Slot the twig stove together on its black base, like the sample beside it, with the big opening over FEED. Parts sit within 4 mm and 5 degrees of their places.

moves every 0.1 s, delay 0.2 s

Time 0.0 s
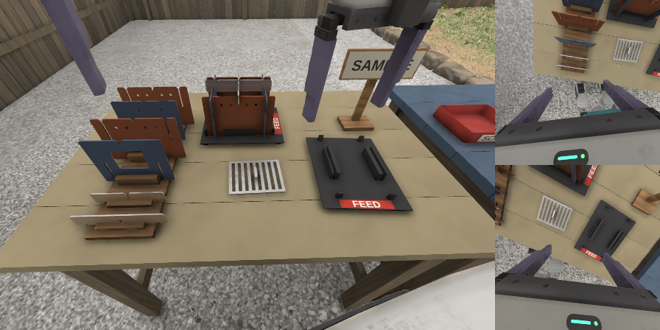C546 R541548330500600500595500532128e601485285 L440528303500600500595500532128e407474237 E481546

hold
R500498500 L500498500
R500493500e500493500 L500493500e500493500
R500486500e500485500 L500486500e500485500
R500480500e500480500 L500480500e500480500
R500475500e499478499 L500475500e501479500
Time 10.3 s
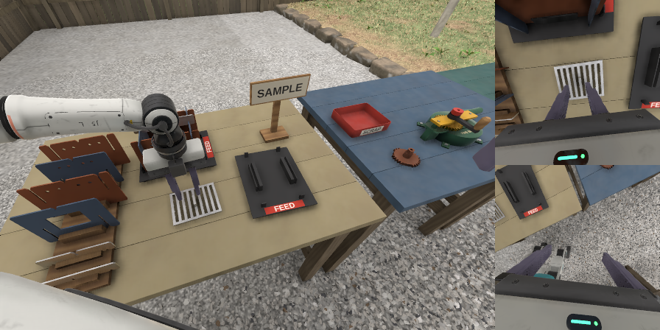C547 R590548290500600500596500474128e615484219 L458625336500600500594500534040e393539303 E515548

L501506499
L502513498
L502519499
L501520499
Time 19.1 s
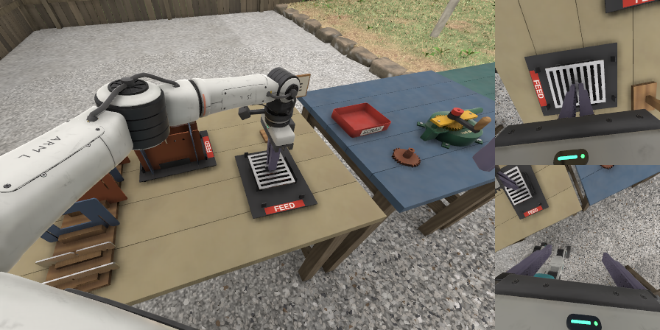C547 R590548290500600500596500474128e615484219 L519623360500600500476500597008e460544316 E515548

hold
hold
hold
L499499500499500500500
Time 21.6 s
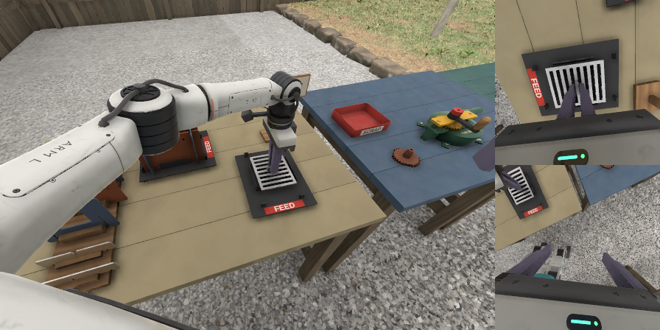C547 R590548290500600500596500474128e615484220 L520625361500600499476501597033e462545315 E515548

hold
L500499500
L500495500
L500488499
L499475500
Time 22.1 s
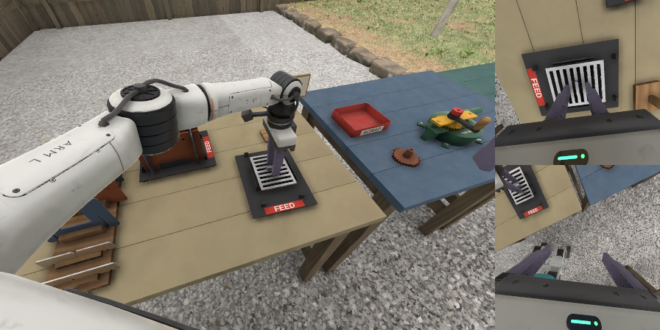C547 R590548290500600500596500474128e615484219 L520624361500600499476501597040e462545315 E515548

L497464500
L491456500
L483453500499500501500
L472456502499500502500
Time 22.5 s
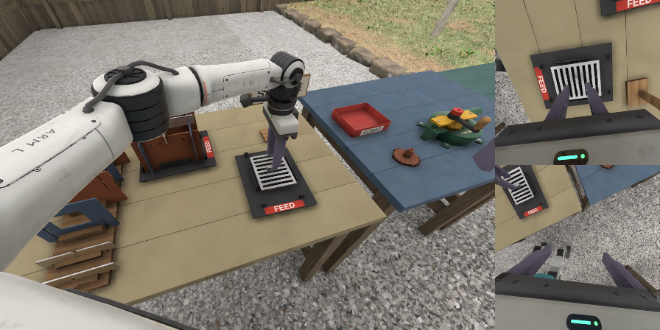C547 R590548290500600500596500474128e614484219 L518610361500600500476500597040e458537317 E515548

L463463502498500503500
L455471502498499504500
L451478502499499505500
L448485502499499505500
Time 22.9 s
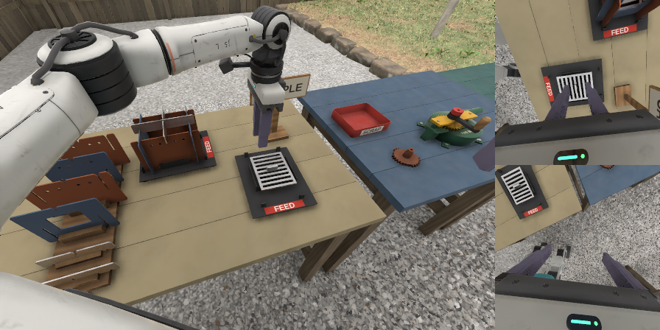C547 R590548290500600500596500474128e615484219 L503593362496600498475501597040e445529319 E515548

L446491503498500505500
L445495503498500505500
L445497503498499505500
L445498502498499505500
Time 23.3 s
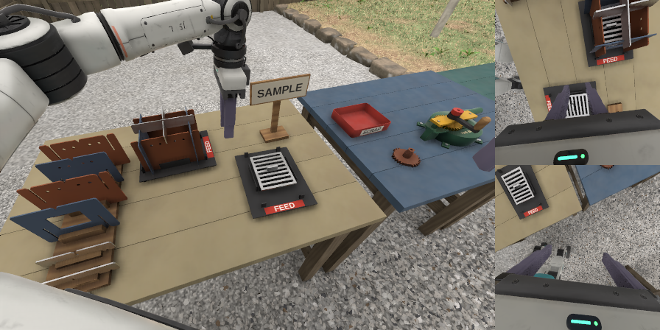C547 R590548290500600500596500474128e615484219 L480588363489599497475500597040e429526318 E515548

L445500502499499505500
L445500503499499505500
L445500503499499504500
L445500503499499505500
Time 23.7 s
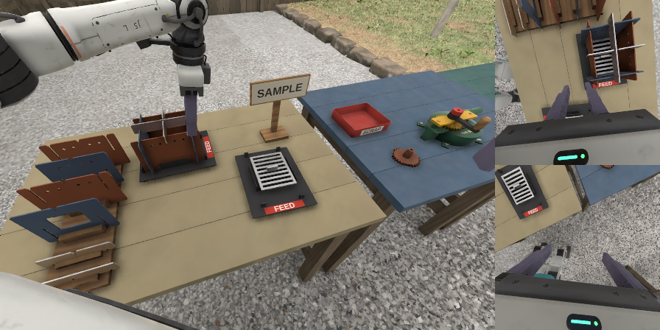C547 R590547290500600500596500474128e615484219 L456588364482598495473500596040e415526315 E515548

L445500502498500505500
L445499503498500505500
L445499503499499505500
L445499503499499505500
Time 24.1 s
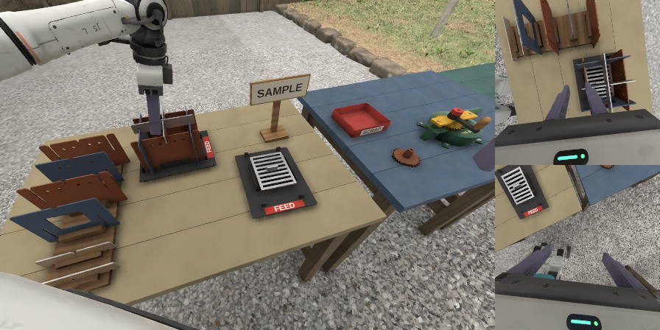C547 R590548290500600500596500474128e615484219 L431588366476597492473501596040e404526310 E515548

L445500502499499505500
L445500502499499505500
L445500503499500505500e487496490
L446499503499500505500e490498493
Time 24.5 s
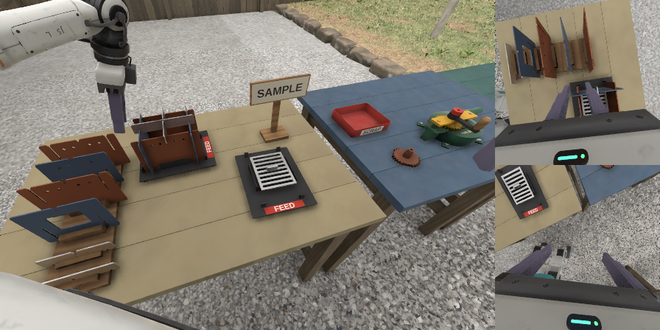C547 R590548290500600500596500474128e615484219 L407588367470595490471500596040e396527305 E515548

L446499503499499505500e492501494
L447503503499499504500e494503496
L453506503499500504500e496502496
L467515501
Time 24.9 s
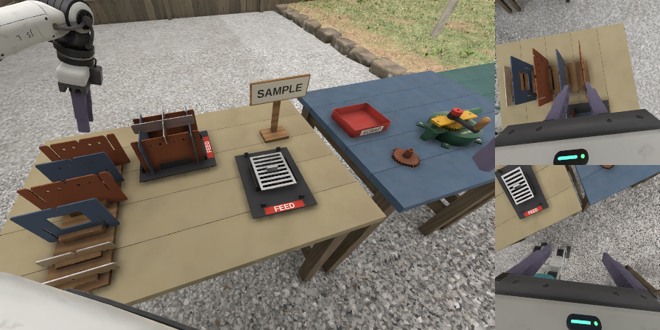C547 R590548290500600500596500474128e615484219 L383588368464593488470500595040e392527303 E515548

L482520501500500502500
L492518501
L499512501
L501506500
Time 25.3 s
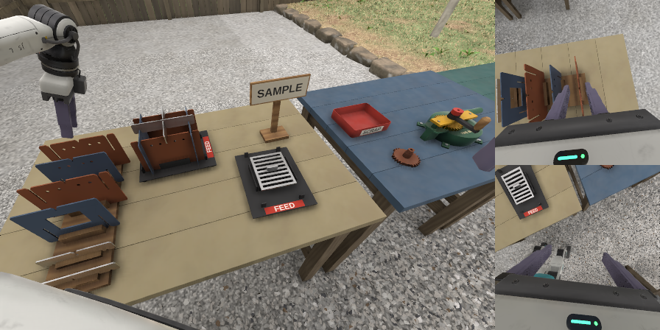C547 R590548290500600500596500474128e615484219 L373595368461591487470501595040e392529302 E515548

hold
hold
L500501500
L501506500
